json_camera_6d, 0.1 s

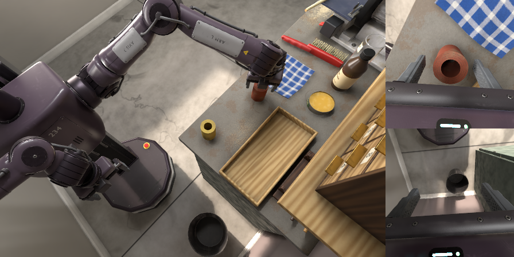R -258 172 661, 11 39 91, 70 -69 21, 110. L 266 -164 819, 15 23 96, 96 19 -20, 85. Camera 778, -11 -39 -91
{"right": {"position": [-0.258, 0.172, 0.661], "rotation": [-0.710, -0.612, 0.347, 0.695, -0.687, 0.212], "gripper": 0.110}, "left": {"position": [0.266, -0.164, 0.819], "rotation": [0.229, -0.955, 0.191, 0.961, 0.191, -0.199], "gripper": 0.085}}

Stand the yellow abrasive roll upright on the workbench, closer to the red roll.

{"right": {"position": [-0.258, 0.172, 0.661], "rotation": [-0.710, -0.612, 0.348, 0.695, -0.687, 0.210], "gripper": 0.110}, "left": {"position": [0.245, -0.164, 0.783], "rotation": [0.282, -0.939, 0.198, 0.947, 0.240, -0.212], "gripper": 0.085}}
